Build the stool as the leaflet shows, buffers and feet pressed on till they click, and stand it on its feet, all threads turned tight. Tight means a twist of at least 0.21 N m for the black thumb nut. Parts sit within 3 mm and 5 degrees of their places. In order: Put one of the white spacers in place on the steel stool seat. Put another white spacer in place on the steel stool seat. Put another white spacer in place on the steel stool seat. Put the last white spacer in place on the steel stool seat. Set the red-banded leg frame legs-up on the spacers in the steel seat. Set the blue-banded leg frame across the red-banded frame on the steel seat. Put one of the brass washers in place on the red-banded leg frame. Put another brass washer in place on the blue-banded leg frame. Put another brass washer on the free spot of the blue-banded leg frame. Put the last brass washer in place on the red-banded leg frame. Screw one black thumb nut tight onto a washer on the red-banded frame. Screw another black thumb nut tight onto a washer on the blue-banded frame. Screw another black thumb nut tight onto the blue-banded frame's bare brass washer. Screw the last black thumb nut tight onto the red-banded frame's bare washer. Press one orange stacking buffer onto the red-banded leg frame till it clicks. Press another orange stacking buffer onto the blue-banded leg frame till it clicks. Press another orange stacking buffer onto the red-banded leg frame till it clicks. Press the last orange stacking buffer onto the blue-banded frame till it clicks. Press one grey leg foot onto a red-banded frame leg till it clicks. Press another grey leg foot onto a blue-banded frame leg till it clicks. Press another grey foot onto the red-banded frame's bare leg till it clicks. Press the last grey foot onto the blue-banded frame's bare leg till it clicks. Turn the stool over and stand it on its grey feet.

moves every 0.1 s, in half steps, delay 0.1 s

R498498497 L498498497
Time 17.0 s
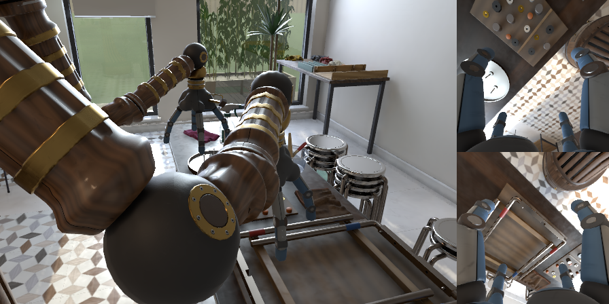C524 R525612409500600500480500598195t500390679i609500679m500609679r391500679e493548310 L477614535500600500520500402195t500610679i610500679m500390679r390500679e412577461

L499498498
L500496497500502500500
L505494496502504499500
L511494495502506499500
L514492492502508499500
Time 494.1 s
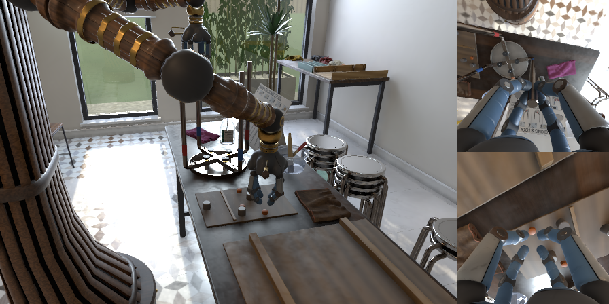C524 R538657504499600501442499582031t500475679i526500679m500526679r475500679e482539429 L469569636500600500406500533014t500516679i517500679m501483680r483500679e382502694

Lt498488493
Lt498488493
Lt498488494
Lt498488494
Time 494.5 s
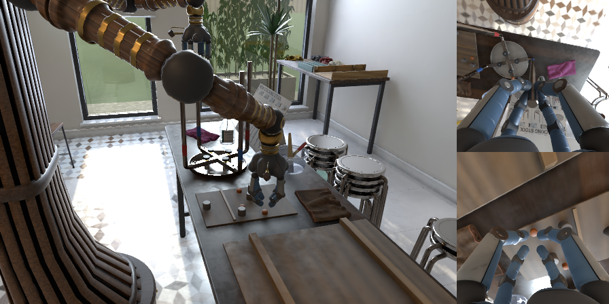C524 R538658504500600500442500581031t500475679i526500679m500526679r475500679e482539429 L469569636500600500406500533014t500516679i517500679m501483680r483500679e383502694

Lt498488493
R498498501 Lt498488493i486499493
Lt498488493
Lt498488493
Lt499488493
Lt499488493
R496510498 Lt499488493
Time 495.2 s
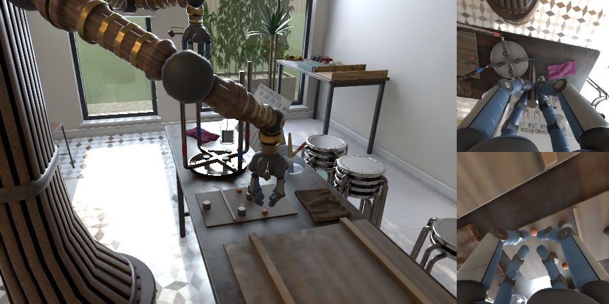C524 R538658504500600500442500581031t500475679i526500679m500526679r475500679e482539430 L469569636500600500406500533014t500516679i517500679m501483680r483500679e383502694

R495528496 Lt499488493
R496538498 Lt499488493
R497536500 Lt499488493
R499528498 Lt499488493
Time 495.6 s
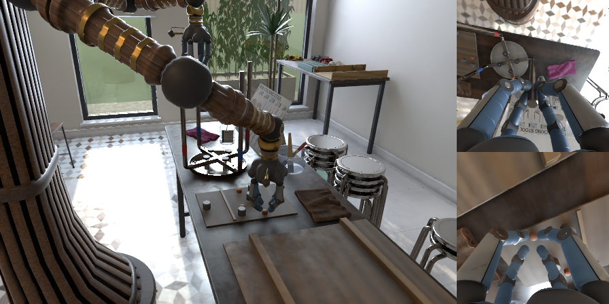C524 R538664504500600500442500581031t500475679i526500679m500526679r475500679e481542431 L469569636500600500406500533014t500516679i517500679m501483680r483500679e382502694

R498520497 Lt499488493
R496512498 Lt499488493
Lt499488493
Lt499488493
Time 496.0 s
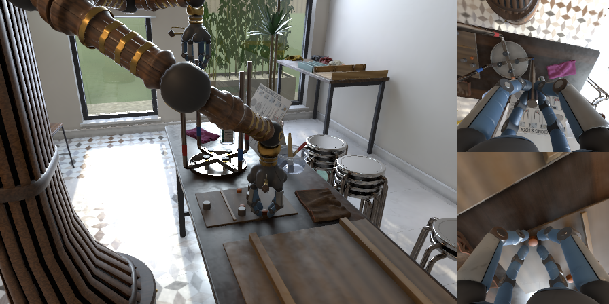C524 R537668504500600500442500581031t500475679i526500679m500526679r475500679e480545433 L469569636500600500406500533014t500516679i517500679m501483680r483500679e382502694

Rt500499500 Lt499488493
Rt500501500m500499500 Lt499488493
R499500498t500506500i494500500m500494500r506500500 Lt499488493
R499502498t500511500i488500500m500489500r511500500 Lt499488493
R499502498t500503498i496500498m500496498r504500498 Lt499488494i486499492
Rt500506497i491500495m500490495r509500495 Lt499488494
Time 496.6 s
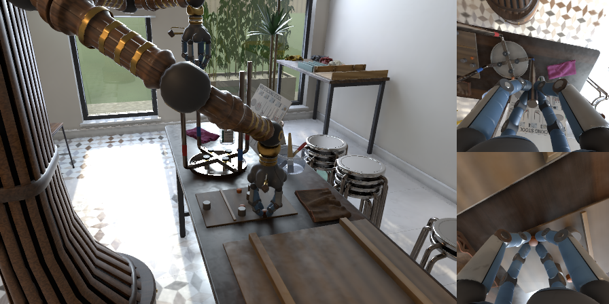C524 R537668504500600500442500581018t500482679i519500679m500520680r481500679e480545433 L469569636500600500406500533014t500516679i517500679m501483680r483500679e383502694

R500500497t500508495i488500493m500486493r512500493 Lt499488494
Rt500508497r512500495 Lt499488493
Lt499488493
Lt499488493
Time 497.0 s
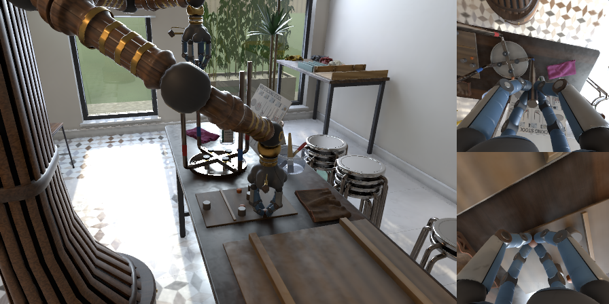C524 R538668504500600500442500581015t500483678i517499678m500518678r483500678e480545433 L469569636500600500406499533014t500516679i517500679m501483680r483500679e383502694

Lt499488493i486500492
R499492498 Lt499488493
R499482498e506490501 Lt499488493
R499466498e508478494 Lt499488493
R497452500e508474487 Lt499488493
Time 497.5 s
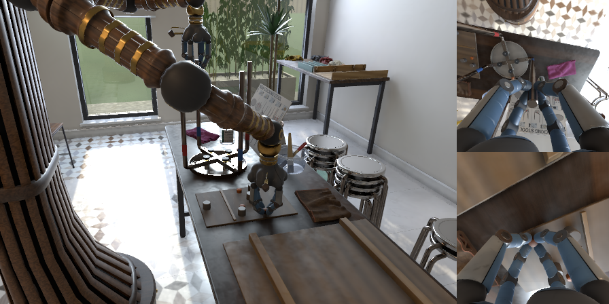C524 R538667504500600500442500581015t500483678i517499678m500518678r483500678e481544433 L469569636500600500406500533014t500516679i517500679m501483680r483500679e383502694

R479446512500496500500e508474487 Lt499488493
R447450536501488502500e507480493 Lt499488494
R427462553501482502500e508484501 Lt499488493
R417476560500478500500e509492513 Lt499488493
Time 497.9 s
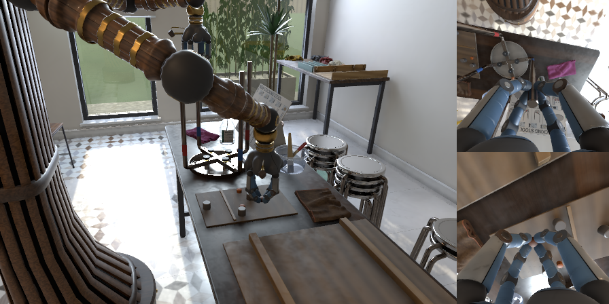C524 R530655509500600500437500577015t500483678i517499678m500517678r483499678e483537428 L469569636500600500406500533014t500516679i517500679m500483680r483500679e382502694

R412484563500476500500e511496522 Lt499488493
R411488564500476503500 Lt499488494
R412490566500478503500 Lt499488494
R415492566500478500500 Lt499488494
